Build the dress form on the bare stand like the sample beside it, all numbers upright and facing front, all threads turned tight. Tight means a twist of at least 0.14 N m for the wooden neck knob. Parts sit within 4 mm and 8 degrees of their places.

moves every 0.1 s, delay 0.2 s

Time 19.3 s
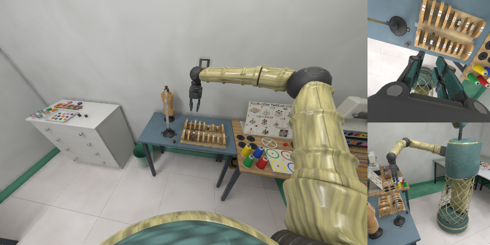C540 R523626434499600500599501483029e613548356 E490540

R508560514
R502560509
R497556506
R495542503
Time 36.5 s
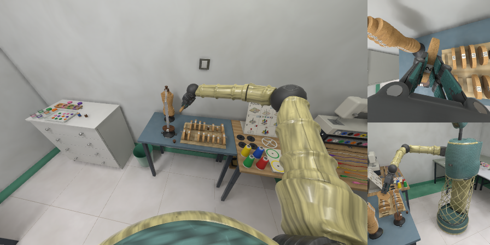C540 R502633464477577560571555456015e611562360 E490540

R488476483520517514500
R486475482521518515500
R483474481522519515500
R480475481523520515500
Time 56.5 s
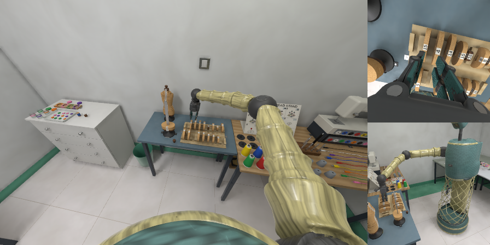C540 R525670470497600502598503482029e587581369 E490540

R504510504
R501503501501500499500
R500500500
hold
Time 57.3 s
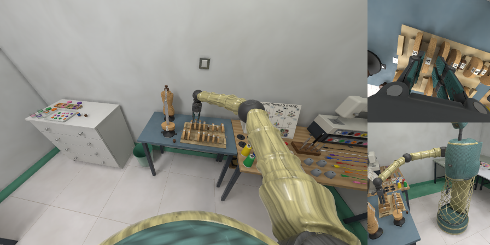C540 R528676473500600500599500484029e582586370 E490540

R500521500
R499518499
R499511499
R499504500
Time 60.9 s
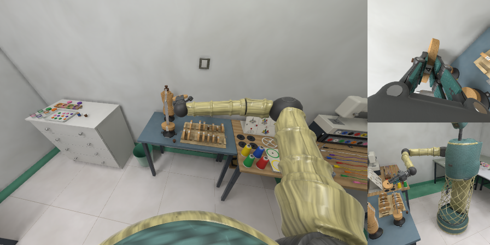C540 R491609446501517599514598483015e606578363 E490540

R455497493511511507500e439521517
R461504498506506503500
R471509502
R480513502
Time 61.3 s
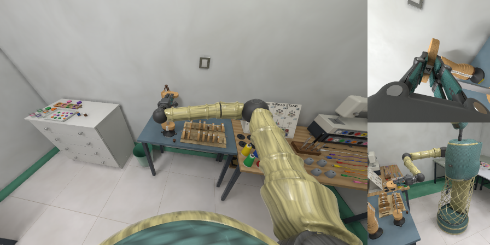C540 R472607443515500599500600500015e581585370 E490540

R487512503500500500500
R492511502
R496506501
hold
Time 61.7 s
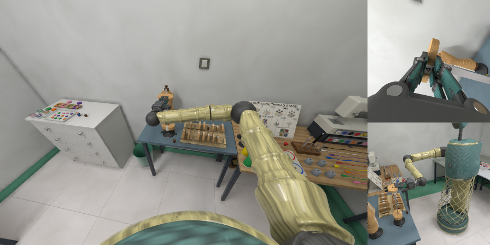C540 R465612444516500599500600500015e574588371 E490540

hold
hold
R500501500
R500502500
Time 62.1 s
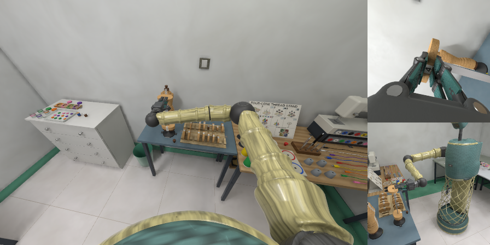C540 R465612444516500599500600500015e573588372 E490540

R500503500
R500504500
R500506500
R500506500
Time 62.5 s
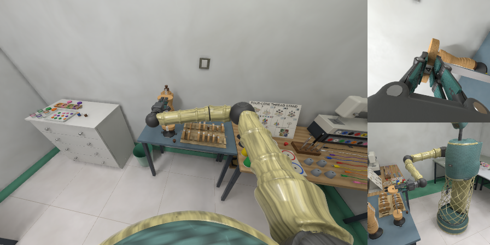C540 R465614445516500599500600500015e573589371 E490540

R500505499
R500505499
R499506500
R499506500
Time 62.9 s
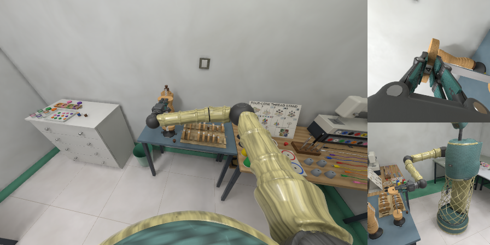C540 R465617445516500599500600500015e573590371 E490540

R500505499
R500502499
hold
hold
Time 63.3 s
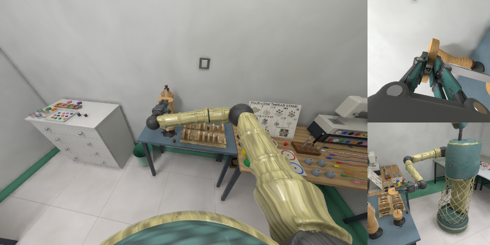C540 R465618445516500599500600500015e573591371 E490540

hold
R500509500
R500521500e499515498
R500534500
R500544500
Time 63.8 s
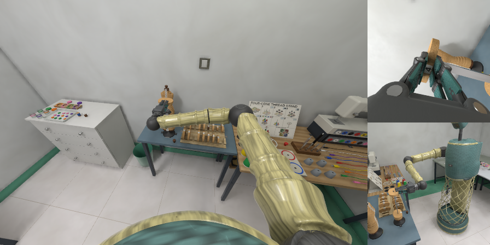C540 R465623445516500599500600500015e572595371 E490540

R500551499
R500552499e493530495
R500553500
R500553500
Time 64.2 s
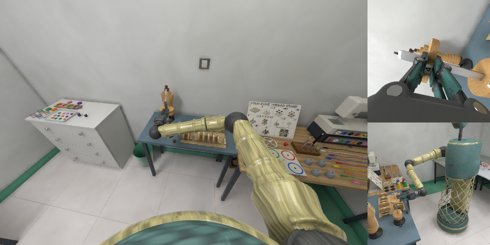C540 R465644445516500599500600500015e569606369 E490540

R500550499
R500546499
R500533499
R500521499499500500510
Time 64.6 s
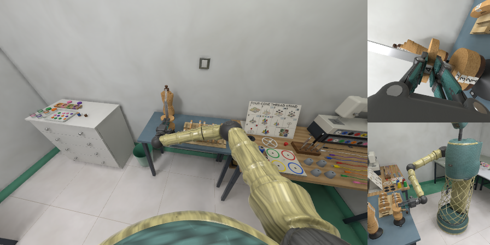C540 R465666445516499599500600501015e564617367 E490540

R500509499499500500507e498508498
R500503499
hold
hold
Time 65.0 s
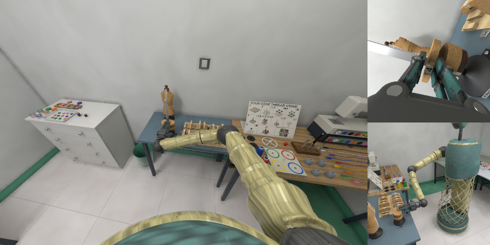C540 R465672444516500599500600500022e563621366 E490540

hold
R498501490
R498502479
R508494472498498498500
R522483472494497495506
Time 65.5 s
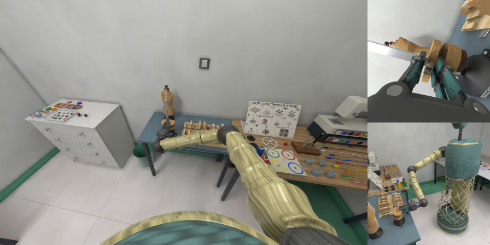C540 R465673441516500599500600500022e563621365 E490540

R529481480486494491500
R529485490480491488500e552467500
R526488497477488486500
R524492500475487486500
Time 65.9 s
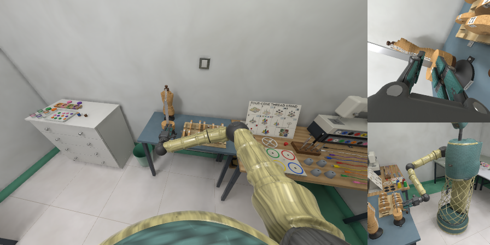C540 R474667431509514599511598485029e582610366 E490540

R523493502474486487500
R522495502474484487500
R522496502475483488500e533459492
R521497503475482489500e529462491
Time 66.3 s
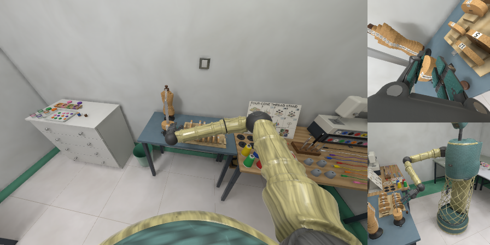C540 R485664431496547588536583457029e600591365 E490540

R520498503476482489500e521463493
R519498504477481489500
R517500504478481490500
R517500504480482490500e502477498
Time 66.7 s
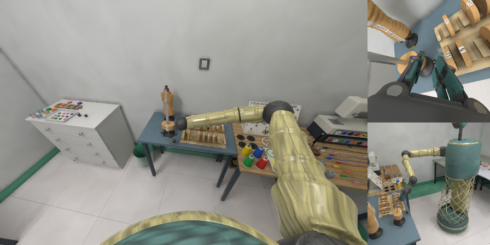C540 R494663433487576563563556446029e609575362 E490540

R517501504481481490500e498487500
R516503505481481491500e495495502
R517505506481480490500e489500505
R519509506482479489500
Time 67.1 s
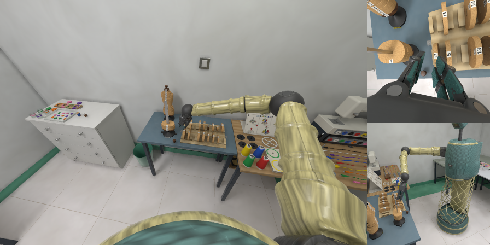C540 R501664434486593534584529455029e609569362 E490540

R520515508483480489500
R520521509486483490500
R512524507491489493500
R505521504
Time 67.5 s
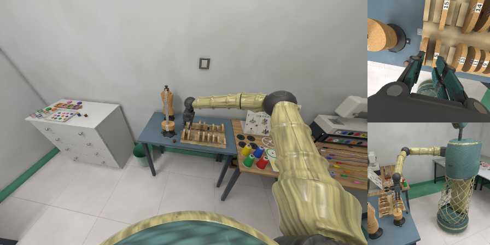C540 R510669438496600505597505478029e601573365 E490540

R501512501
hold
hold
hold
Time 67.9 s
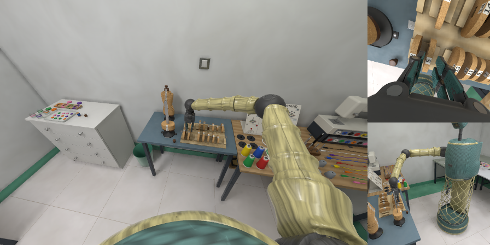C540 R512677439500600500599500484029e598576366 E490540

R499506500
R499512500
R499518499
R499520499
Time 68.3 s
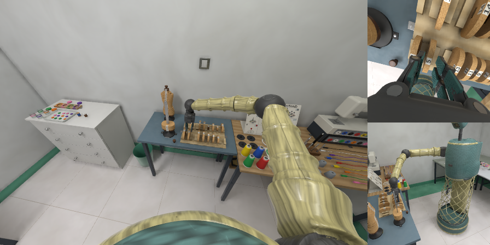C540 R512679439500600500599500484029e597577366 E490540

R500517500
R500510500
R500505500
hold
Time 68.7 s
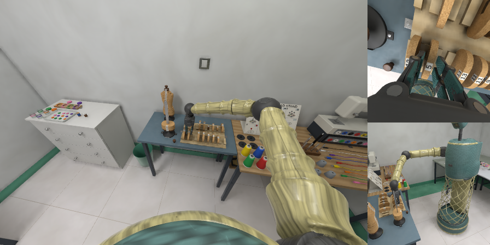C540 R512686439500600500599500484029e596581367 E490540

hold
R499500499500500500471
hold
hold
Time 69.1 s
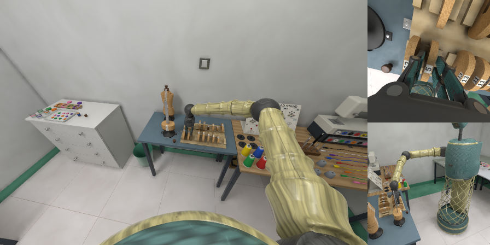C540 R512687439500600500599500484024e596581367 E490540

R500499500
hold
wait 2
R500488499
R500475499
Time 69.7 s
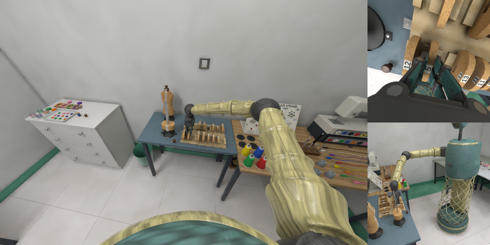C540 R512687439500600500599500484015e596581367 E490540

R499460500
R499450500501501501500
R497441500505505504500
R496438499511510508500e532473485
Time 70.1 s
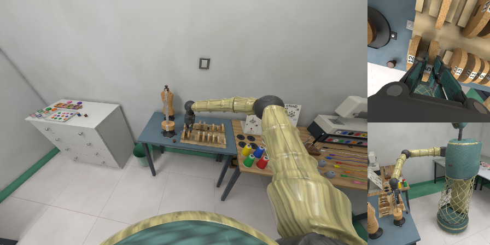C540 R512674439499600501599501484015e600572365 E490540

R495444499517515512500
R493455499521518515500
R491462500522519516500
R489464500523520517500e529493483
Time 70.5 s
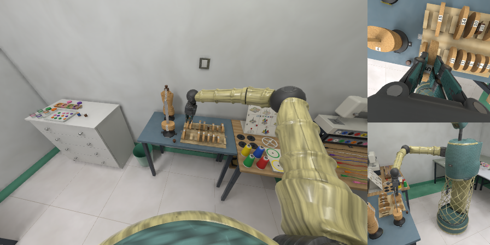C540 R510647439486595527591523466015e614561358 E490540

R488465499523520517500e523502487
R487467499523519516500e515507492
R485468500523519516500e506513498
R483468501523520516500e498520504
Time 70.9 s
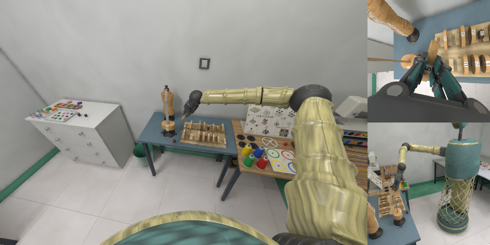C540 R506633439478578558572554456015e624560353 E490540

R481469501523520516500
R479471501524521516500
R476474502524521516500
R472476503524521516500e456527524
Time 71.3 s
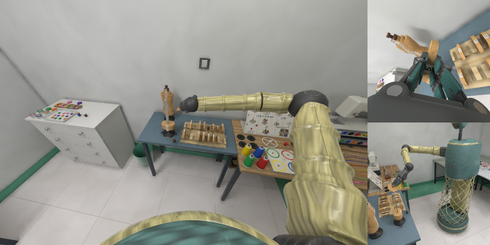C540 R498619439483548586542582462015e620568356 E490540

R466479504524521516500e443528527
R461483505523520515500
R456491506518515511500
R456499507511510507500e437519516
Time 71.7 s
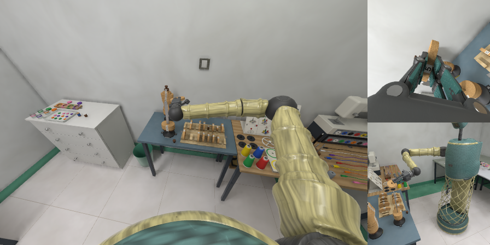C540 R485608440504513599510599486015e596579367 E490540

R464508507505505503500
R475513506
R485514504
R491512503
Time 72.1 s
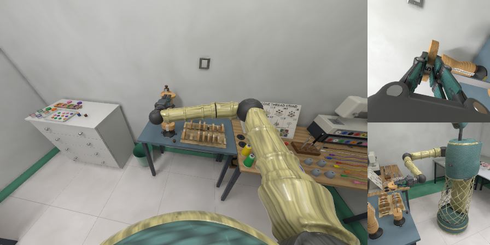C540 R469608443516500599499600500015e576585371 E490540

R495507501
hold
hold
R501500500
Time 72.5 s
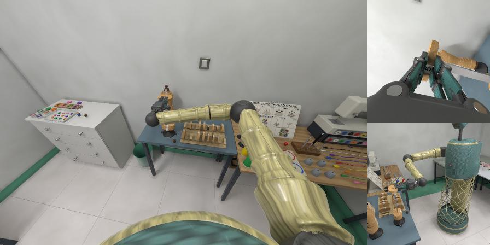C540 R465612444516500599500600500015e573587372 E490540

hold
hold
R499501500
R499502501
R499504501
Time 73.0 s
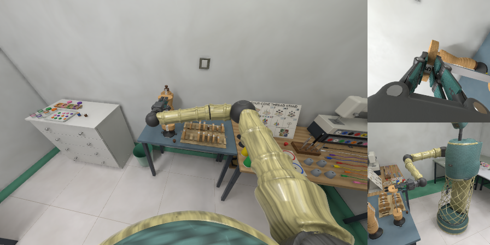C540 R465612444516500599500600500015e573587372 E490540

R500505500
R500505499
R500505499
R500505500
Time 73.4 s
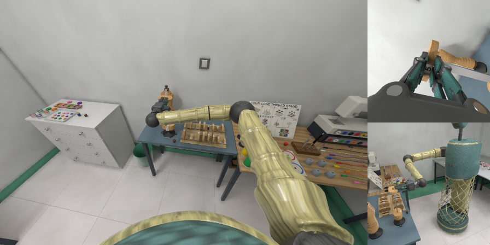C540 R465614445516500599500600500015e573588372 E490540

R500505500
R499505500
R499505500
R500505499
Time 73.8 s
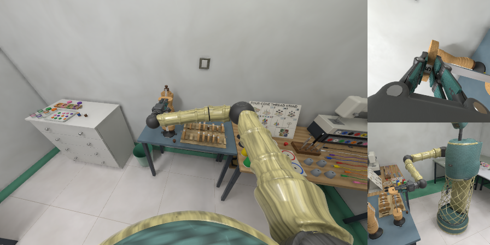C540 R465617445516500599500600500015e572589372 E490540

R500503499
hold
hold
R499508500
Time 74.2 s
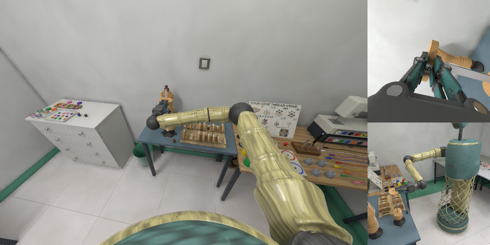C540 R465619445516500599500600500015e572590371 E490540

R499518500
R500531500e497521498
R500542500
R500548500
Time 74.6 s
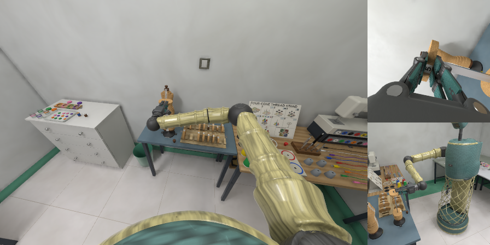C540 R465624445516500599500600500015e571594371 E490540

R500549500
R500550499
R500550499e492530494
R500547500e491528494
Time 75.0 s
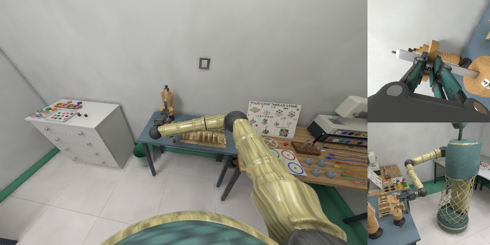C540 R465645445516500599500600500015e567605370 E490540

R500543499e490522495
R500531499e493516496
R500519500500500500510e496511497
R500508500500500500507
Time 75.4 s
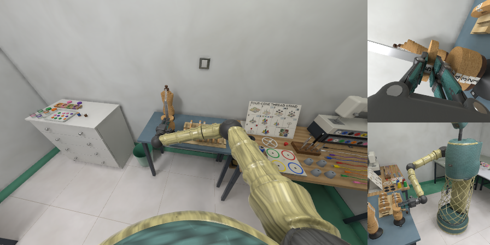C540 R465665445516500599500600500015e564616367 E490540

R500502500
hold
hold
hold
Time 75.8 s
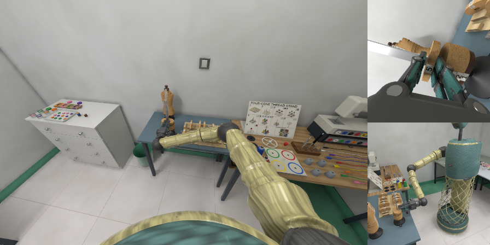C540 R465668445516500599500600500022e563617367 E490540

R498502489
R499503478
R513496473
R530487474498500499506
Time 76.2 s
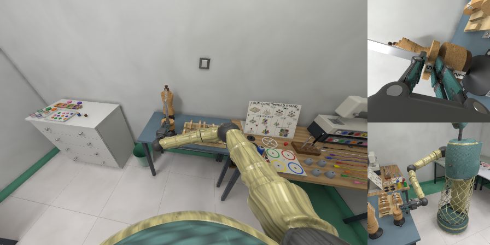C540 R465669440516500599500600500022e564618367 E490540

R548484486494499496500e552482498
R559486499490499493500e562475495
R563489508484497490500e566466492
R563492512478495488500e568459488
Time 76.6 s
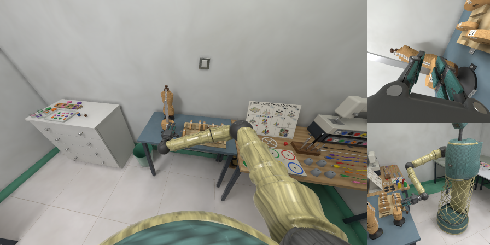C540 R483664434514508599506599491028e585610366 E490540

R562495513475493488500e564457484
R560497513473491488500e561455480
R557498514471488489500e555457477
R556499514471486490500e550458475
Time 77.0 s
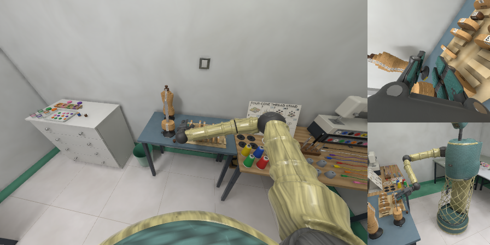C540 R514662440508545589530584455028e613591359 E490540

R553501513473484491500e542463476
R548501513475483493500
R541501512478483494500
R535502510481483494500
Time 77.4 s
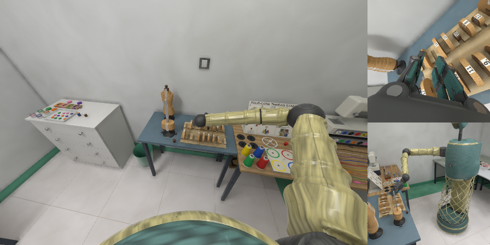C540 R534663446498572569550561438028e631575349 E490540

R533502509483483494500e507483493
R531502509484483494500e504491496
R531503508484482493500e500497500
R531503509484482493500
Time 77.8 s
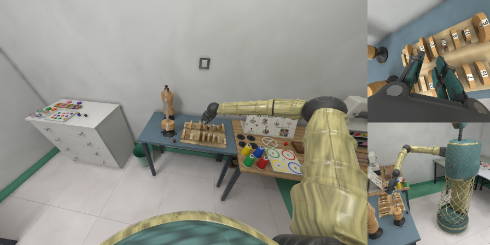C540 R549663450490588546571539441028e635567346 E490540

R532505508484480492500
R535506509484478492500
R543509512484477491500
R551513515484477490500
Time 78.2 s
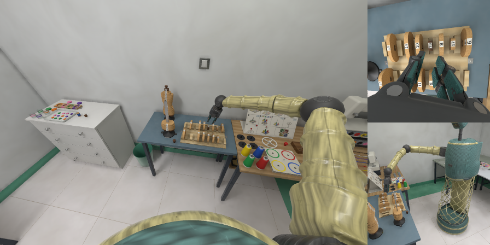C540 R564666454490597520590517459028e632569348 E490540

R551517516488483492500
R547521515493489494500
R533521510497494496500
R518517505
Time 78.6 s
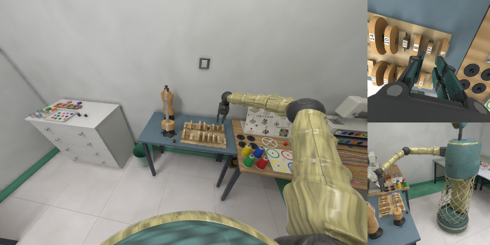C540 R586674461498600500598502482028e624575354 E490540

R506510502
hold
hold
hold
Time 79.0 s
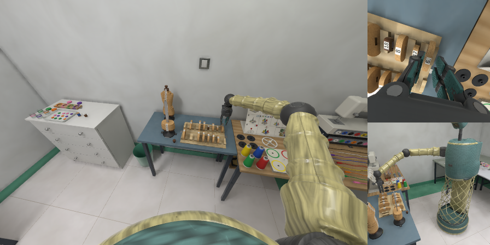C540 R590679463499600500599500484028e623579355 E490540

hold
hold
R499505500
R499512500
R499518500
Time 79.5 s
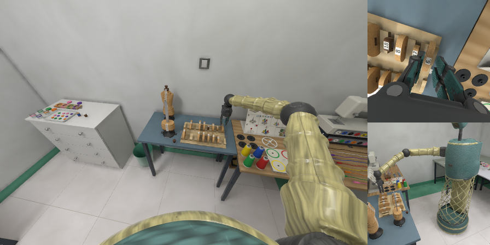C540 R590679463500600500599500484028e623579355 E490540

R499519500
R500516500
R500510500
R499504500
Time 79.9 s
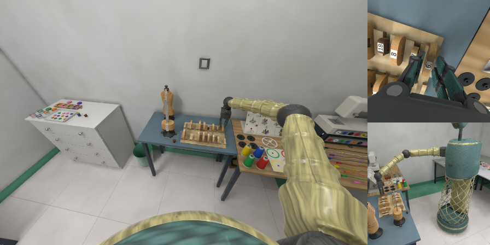C540 R590687463500600500599500484028e620584356 E490540

hold
hold
R500499499500500500471
hold
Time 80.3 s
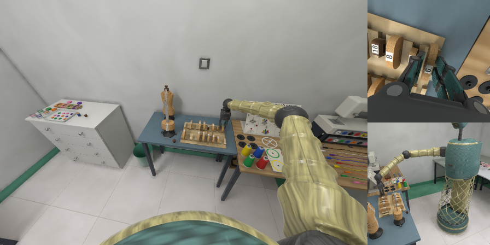C540 R590689463500600500599500484028e620584356 E490540

hold
hold
hold
hold
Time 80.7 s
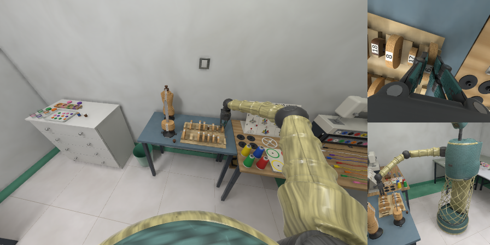C540 R590689463500600500599500484015e620584356 E490540

hold
hold
R499499499
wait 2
R499499500
hold
R499497500
R499488499
R499477499
R500464499
R499453499
